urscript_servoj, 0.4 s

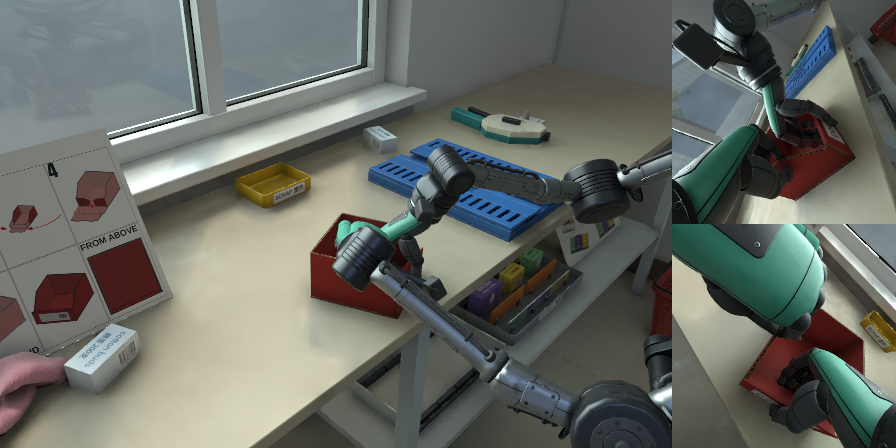R joints 58 6 -45 81 24 -91 46, 575 23 822, -22 9 -97, 98 1 -22, 27, tips 15 24 125, 21 65 125, 4 67 125, -12 67 122, -28 66 109. L joints 51 21 -22 78 77 -71 -74, 631 84 872, 38 -28 -88, -4 95 -32, 0, tips 15 -42 122, 17 -54 123, 7 -45 63, -10 -43 56, -22 -41 51. Torso joints 202. Base. Camera 385 792 1410, 32 -80 -51, -93 -37 0
servoj([1.0090, 0.0993, -0.7907, 1.4169, 0.4116, -1.5860, 0.8016]) # right
rq_move(183) # right
set_thumb([0.015, 0.024, 0.125]) # right
set_index([0.021, 0.065, 0.125]) # right
set_middle([0.004, 0.067, 0.125]) # right
set_ring([-0.012, 0.067, 0.122]) # right
set_little([-0.028, 0.066, 0.109]) # right
servoj([0.8898, 0.3730, -0.3898, 1.3659, 1.3498, -1.2329, -1.2977]) # left
rq_move(255) # left
set_thumb([0.015, -0.042, 0.122]) # left
set_index([0.017, -0.054, 0.123]) # left
set_middle([0.007, -0.045, 0.063]) # left
set_ring([-0.010, -0.043, 0.056]) # left
set_little([-0.022, -0.041, 0.051]) # left
set_torso([0.202])
set_base([0.000, 0.000, 0.0000])

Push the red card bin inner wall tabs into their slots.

servoj([1.0085, 0.0944, -0.7947, 1.3899, 0.4060, -1.5658, 0.7969]) # right
rq_move(185) # right
set_thumb([0.016, 0.025, 0.125]) # right
set_index([0.021, 0.064, 0.124]) # right
set_middle([0.004, 0.067, 0.124]) # right
set_ring([-0.012, 0.068, 0.122]) # right
set_little([-0.028, 0.067, 0.109]) # right
servoj([0.8850, 0.3691, -0.3949, 1.3492, 1.3487, -1.2337, -1.3077]) # left
set_thumb([0.026, -0.065, 0.111]) # left
set_index([0.024, -0.025, 0.105]) # left
